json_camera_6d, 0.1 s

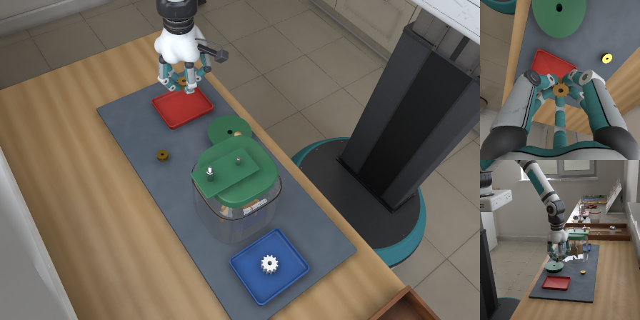R -127 -180 857, -5 56 83, -99 7 -11, 24, tips 0 -19 146, 20 -6 146, 13 17 145, -12 16 146, -18 -6 146. Base. Camera 766, 6 -55 -83
{"arm": {"position": [-0.127, -0.180, 0.857], "rotation": [0.123, 0.829, -0.546, -0.991, 0.072, -0.114], "gripper": 0.024, "thumb": [0.000, -0.019, 0.146], "index": [0.020, -0.006, 0.146], "middle": [0.013, 0.017, 0.145], "ring": [-0.012, 0.016, 0.146], "little": [-0.018, -0.006, 0.146]}, "base": [0.000, 0.000, 0.000]}

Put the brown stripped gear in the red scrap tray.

{"arm": {"position": [-0.140, -0.192, 0.884], "rotation": [0.071, 0.836, -0.544, -0.996, 0.029, -0.086], "gripper": 0.009, "thumb": [0.000, -0.005, 0.138], "index": [0.000, 0.000, 0.134], "middle": [0.001, 0.001, 0.135], "ring": [0.001, -0.001, 0.134], "little": [0.000, 0.000, 0.135]}, "base": [0.000, 0.000, 0.000]}
